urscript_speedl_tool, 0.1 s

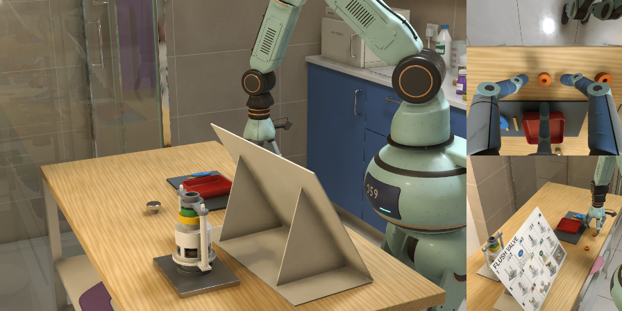R 60 643 1892, 0 100 0, -11 0 -99, 61, tips 0 -38 147, 33 19 146, -33 20 147. Base. Camera 695, -1 30 95, 100 2 0

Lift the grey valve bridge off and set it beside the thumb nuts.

speedl(in_tool([-0.007, 0.020, -0.284, 0.00, 0.00, 0.00]), a=5)
rq_move(145)
set_thumb([0.000, 0.000, 0.000])
set_index([0.000, 0.000, 0.000])
set_middle([0.000, 0.000, 0.000])
set_base([0.000, 0.000, 0.00])
